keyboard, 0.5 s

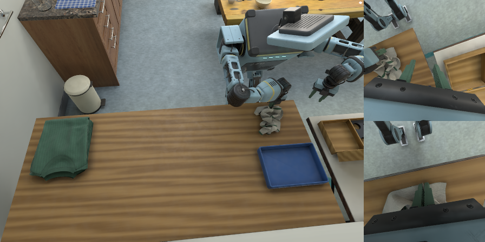R 598 1157 774, 7 100 1, 99 -7 12, 3. L 790 1002 725, 0 100 0, 88 0 -48, 45. Base. Camera 1172, 1 87 49, 100 -1 0

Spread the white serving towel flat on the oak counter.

R> a1 r13 j1 z2
